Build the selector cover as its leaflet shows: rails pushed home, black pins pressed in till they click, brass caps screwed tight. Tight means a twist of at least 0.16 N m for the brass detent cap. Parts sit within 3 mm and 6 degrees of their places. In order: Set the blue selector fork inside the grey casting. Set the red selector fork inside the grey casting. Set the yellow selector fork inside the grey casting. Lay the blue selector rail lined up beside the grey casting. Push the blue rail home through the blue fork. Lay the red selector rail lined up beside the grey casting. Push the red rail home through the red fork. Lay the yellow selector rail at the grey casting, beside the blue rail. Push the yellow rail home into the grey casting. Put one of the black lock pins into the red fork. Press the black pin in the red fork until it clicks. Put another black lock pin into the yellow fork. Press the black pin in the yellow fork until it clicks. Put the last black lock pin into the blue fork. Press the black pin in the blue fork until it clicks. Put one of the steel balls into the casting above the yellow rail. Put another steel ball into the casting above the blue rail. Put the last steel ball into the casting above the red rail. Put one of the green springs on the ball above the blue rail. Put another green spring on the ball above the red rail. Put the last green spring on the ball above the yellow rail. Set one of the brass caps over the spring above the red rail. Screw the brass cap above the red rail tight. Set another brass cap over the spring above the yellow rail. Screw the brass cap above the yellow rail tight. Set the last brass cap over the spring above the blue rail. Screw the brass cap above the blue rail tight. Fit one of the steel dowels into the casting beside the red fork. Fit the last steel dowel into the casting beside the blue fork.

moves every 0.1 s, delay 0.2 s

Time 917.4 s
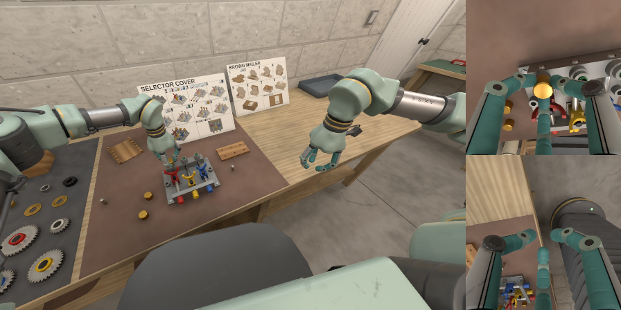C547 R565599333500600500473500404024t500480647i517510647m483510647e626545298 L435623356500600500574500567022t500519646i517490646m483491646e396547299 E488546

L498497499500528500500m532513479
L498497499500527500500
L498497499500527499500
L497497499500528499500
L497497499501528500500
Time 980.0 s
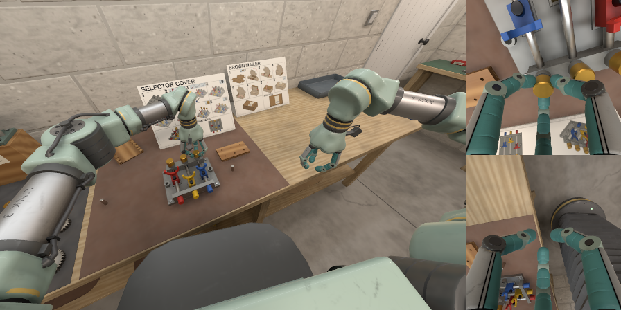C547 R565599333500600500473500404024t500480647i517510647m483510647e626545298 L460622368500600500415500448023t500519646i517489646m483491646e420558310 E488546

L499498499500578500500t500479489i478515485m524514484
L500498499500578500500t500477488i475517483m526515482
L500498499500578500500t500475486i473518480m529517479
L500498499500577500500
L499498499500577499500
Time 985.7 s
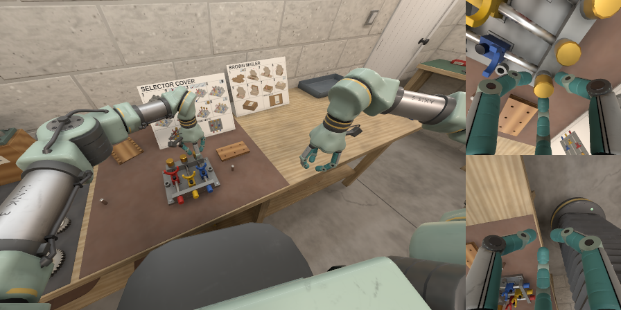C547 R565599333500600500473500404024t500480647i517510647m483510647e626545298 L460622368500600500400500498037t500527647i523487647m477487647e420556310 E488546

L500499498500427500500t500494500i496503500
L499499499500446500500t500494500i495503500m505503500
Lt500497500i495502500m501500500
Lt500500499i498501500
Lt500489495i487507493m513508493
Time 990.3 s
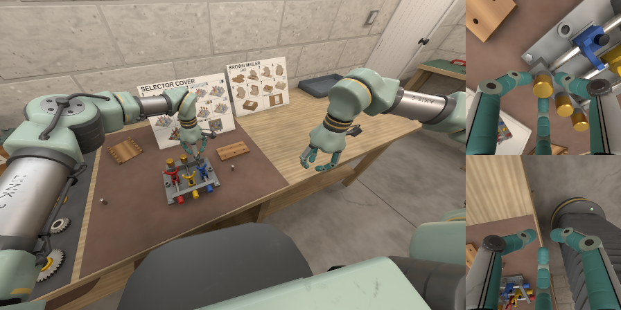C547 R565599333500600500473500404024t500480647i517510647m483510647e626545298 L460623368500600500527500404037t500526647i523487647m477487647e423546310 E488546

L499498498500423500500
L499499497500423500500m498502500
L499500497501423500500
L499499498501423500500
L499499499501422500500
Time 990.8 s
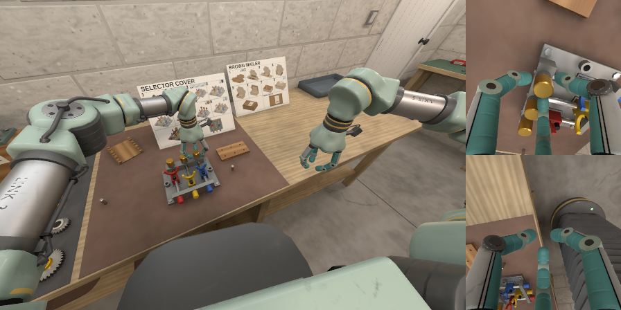C547 R565599333500600500473500404024t500480647i517510647m483510647e626545298 L460622368500600499598500483037t500526647i523487647m477487647e422548310 E488546

L500498499500422500500
L499498499500422500500
L499498499500423500500
L499499498500423500500
L499499498500423500500
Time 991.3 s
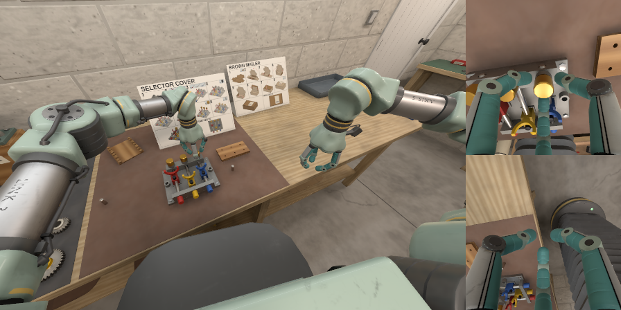C547 R565599333500600500473500404024t500480647i517510647m483510647e626545298 L460622368500600500562500578037t500526647i523487647m477487647e421550310 E488546

L499499498500423500500
L500500497500422500500
L499500498500422500500
L500499498500422500500
L499498499500423500500
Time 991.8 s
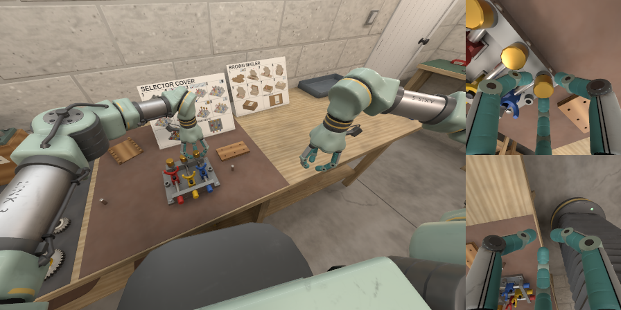C547 R565599333500600500473500404024t500480647i517510647m483510647e626545298 L460623368500600500461500592037t500526647i523487646m477487647e420552310 E488546

L499498498500423500500
Re499501502 L499499498500423500500e502513501
L499499498500423500500
L500499498500422500500
L499499499500422501500t500495500i496502500m505502500
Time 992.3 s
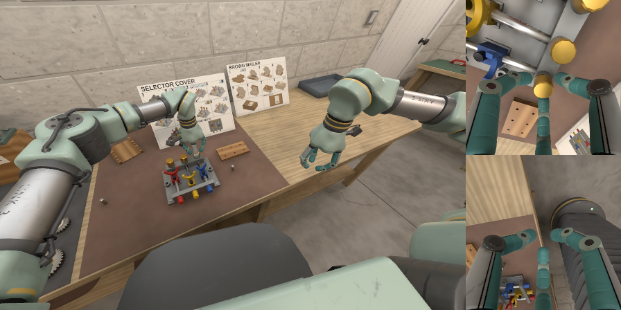C547 R565599333500600500473500404024t500480647i517510647m483510647e626545298 L460623368500600500400500510037t500526647i523487646m477487647e420555310 E488546

L500499499500423501500
L500499499500436500500t500495500i496502500
L500499498500458500500t500495500i496503500m505503500
L499498498t500499500i496503500
Lt500499500i499500500m501501500
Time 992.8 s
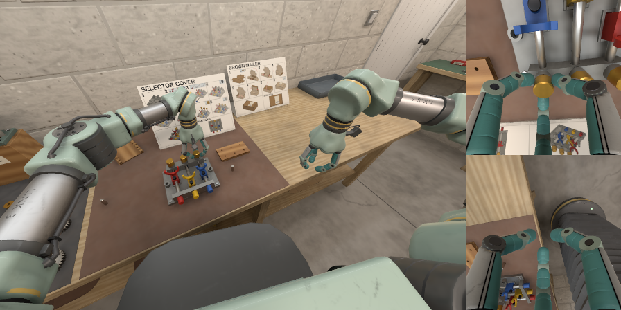C547 R565600333500600500473500404024t500480647i517510647m483510647e626546298 L460623368500600500439500420028t500522647i519489647m481489647e420559310 E488546

Lt500490495i487506493m512508493
Lt500480490i476513485m523514485
Lt500474485i469517478m530519477
Lt500475486
L499497498i471516479
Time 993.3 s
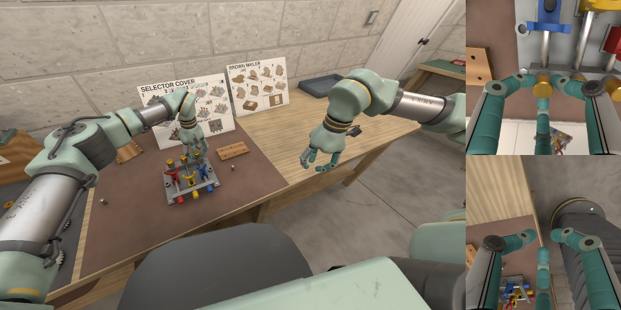C547 R565600333500600500473500404024t500480647i517510647m483510647e626546298 L460623368500600500448500414022t500519646i517490646m484490646e420560310 E488546

Lm529518479
Lt500476487
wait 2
L499497499500524500500
L499497499500548500500
L499497499500568499500
L499497499501575499500
L499497499500576499500
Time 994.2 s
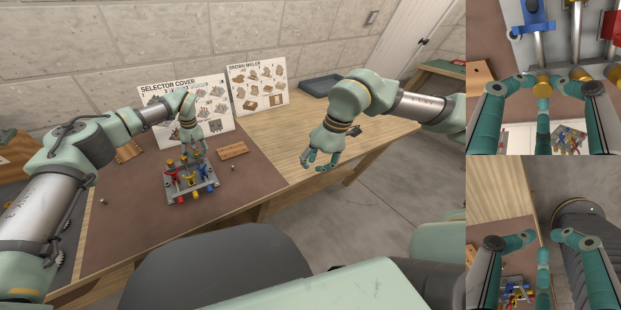C547 R565600333500600500473500404024t500480647i517510647m483510647e626546298 L460623368500600499426499433022t500519646i517490646m483490646e420559310 E488546

L500497498501577500500
L500497498500577500500
L500497498500578500500
L500497498500578500500
L500497498500578499500
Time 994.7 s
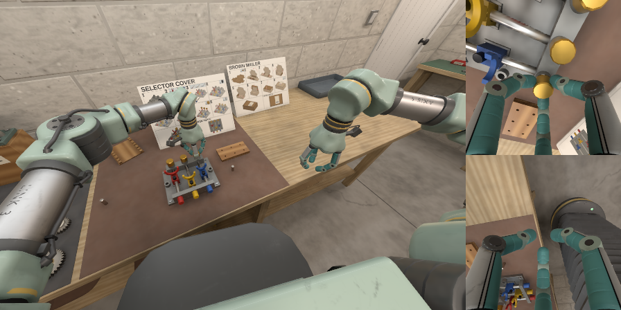C547 R565600333500600500473500404024t500480647i517510647m483510647e626546298 L460623368500600500405500532022t500519646i516490646m483490646e420555310 E488546

L500497498500577499500
L499497497500577499500
L499497497500577500500
L499497497500578500500
L499497497500578500500
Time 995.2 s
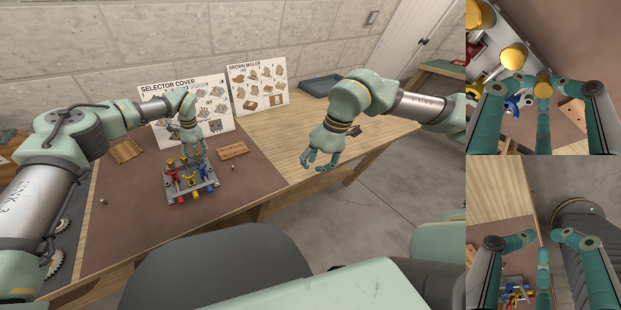C547 R565600333500600500473500404024t500480647i517510647m483510647e626546298 L460623368500600500483500599022t500519646i516490646m483490646e421552310 E488546

L499497497500577500500i472518480m530517478
L499497497500577500500
L499497497500577500500
L498497498500578500500
L498497498500578500500
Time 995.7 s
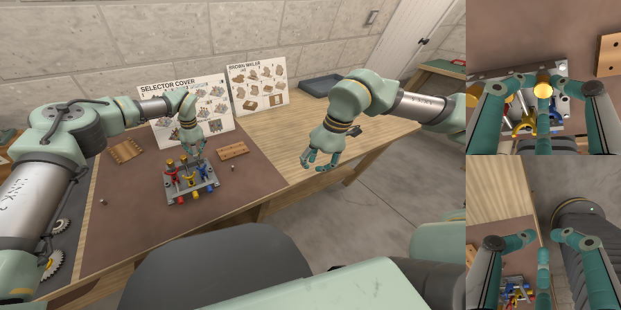C547 R565600333500600500473500404024t500480647i517510647m483510647e626546297 L460623368500600500571500570022t500519646i517490646m483490646e421549310 E488546

L498497498500578500500
L498497498500577500500
L498497498500577500500
L498497498500577500500t500482491i478513486m524513485
L498497498500577500500t500494497i492505496m509505496
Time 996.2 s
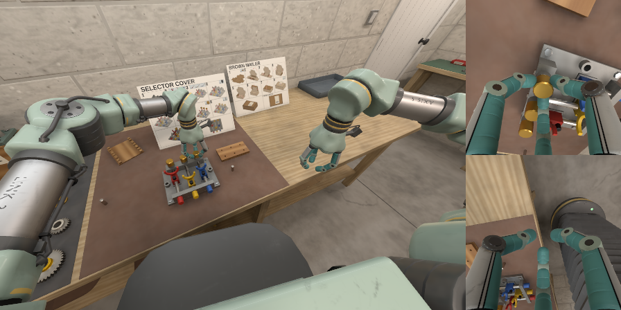C547 R565600333500600500473500404024t500480647i517510647m483510647e626546298 L460623368500600500592500461022t500519646i517490646m483490646e422547310 E488546

L498497499500574500500t500501500i501500500m500499500
L498497499500554500500t500502500i501499500m498499500
Lt500503500i502499500m497499500
Lt500503500i503499500m497498500
L499499498500503500500t500504500i504498500m496498500
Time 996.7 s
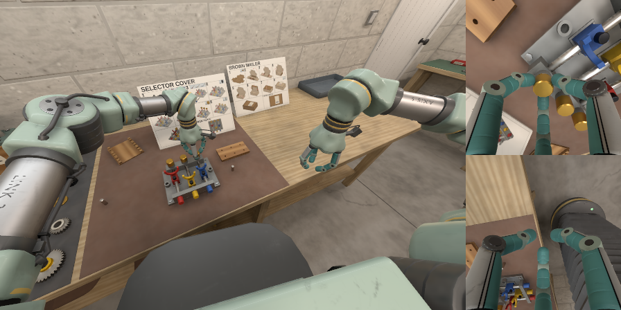C547 R565600333500600500473500404024t500480647i517510647m483510647e626546298 L460623368500600500521500402028t500522647i519489646m482489646e422546310 E488546

hold
Lm498499500
L499499498500487500500
L500499498500464500500
L500499499500442500500e502510501
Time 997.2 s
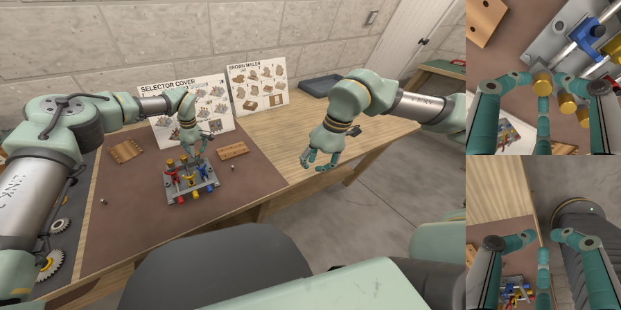C547 R565600333500600500473500404024t500480647i517510647m483510647e626546298 L460623368500600500516500401036t500526646i523487647m478487646e422546310 E488546

L500499499500429500500
L499499498500425500500
L499498498500423500500
L499499497500423500500m498501500
L499500497501422500500m497501501
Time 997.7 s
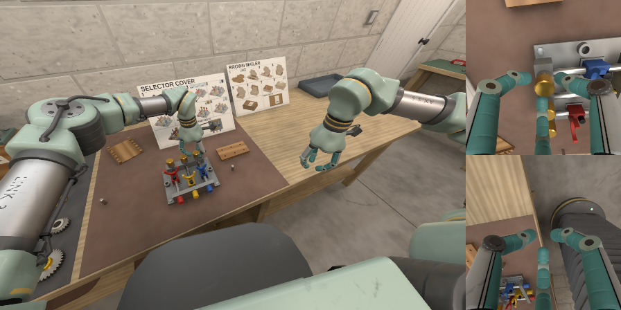C547 R565599333500600500473500404024t500480647i517510647m483510647e626546298 L460622368500600500576500435036t500526646i523487647m479486646e422547310 E488546

L499499498501423500500
L500499499500423500500
L500499499500423500500
L500499499500422500500
L500498498500422500500
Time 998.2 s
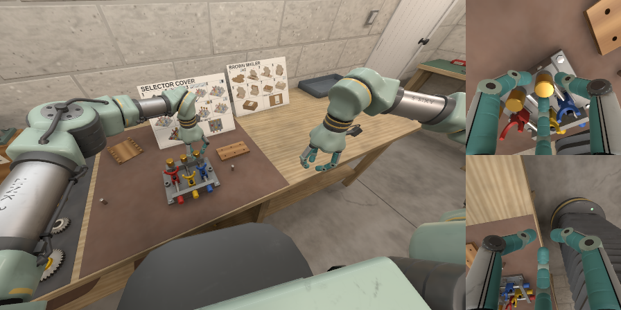C547 R565599333500600500473500404024t500480647i517510647m483510647e626546298 L460622368500600500589500545037t500526646i523487647m477487647e421549310 E488546

L499498498500422500500
L499498498500423500500
L499499498500423501500
L499500498500423500500
L499500498500422500500i500498501
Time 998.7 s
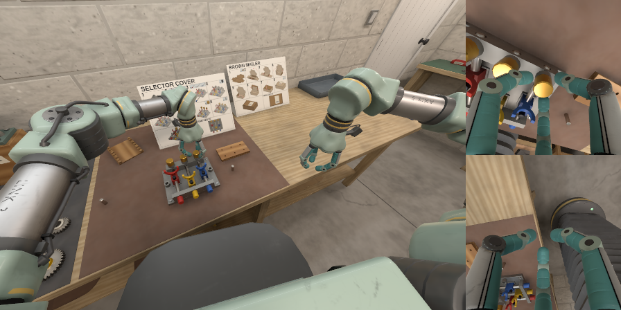C547 R565599333500600500473500404024t500480647i517510647m483510647e626546298 L460622368500600500503500600036t500526646i523489646m477487647e421551310 E488546

L499499498500422500500
L499498498500422500500
L499499498500423500500
L499499499500423500500
Re499501502 L500499499500423500500i500501500e503513501
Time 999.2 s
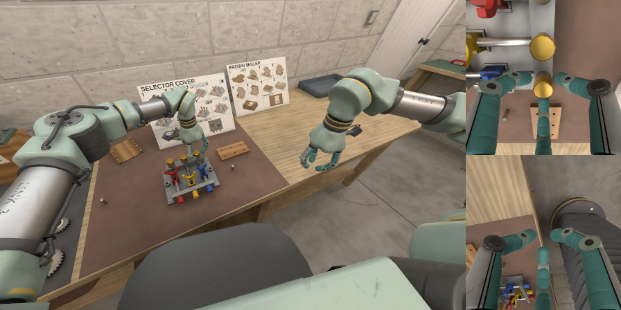C547 R565599333500600500473500404024t500480647i517510647m483510647e626546298 L460622368500600500413500550037t500526646i523486647m477487647e420553310 E488546

L500498499500422501500
L499499498500422501500t500495500i495503500m505502500
L499499498500423500500
L499499498500436500500t500495500i495503499m505503499
L499499498500459500500t500495500i495503499m505503499
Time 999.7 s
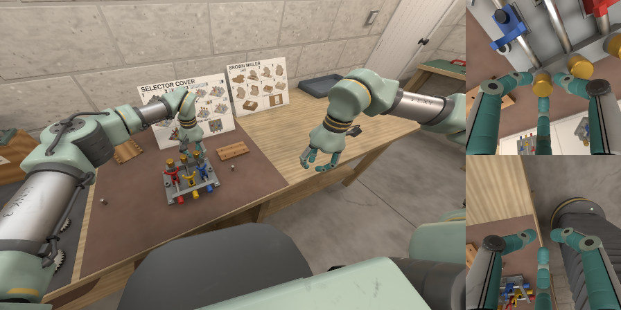C547 R565599333500600500473500404024t500480647i517510647m483510647e626546298 L460623368500600500410500457035t500525646i522487647m477487647e420557310 E488546

L499498498500480500500t500495500i499501500m505503500
Lt500496498i493503497m505503498
Lt500488494i481509490m516510491
L500499499t500483490i474513484m522514485
Li475512485
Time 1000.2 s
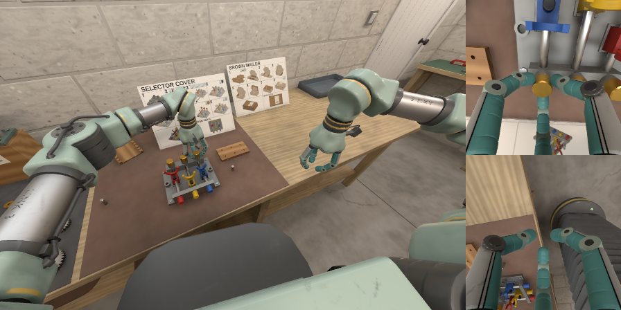C547 R565599333500600500473500404024t500480647i517510647m483510647e626546298 L460623368500600500448500414025t500520647i520490647m482489647e419560310 E488546

Lt500484492i476512486m521512487
L500498499501504500500
L500498498501524500500
L499498498500548500500
L499498498500567500500
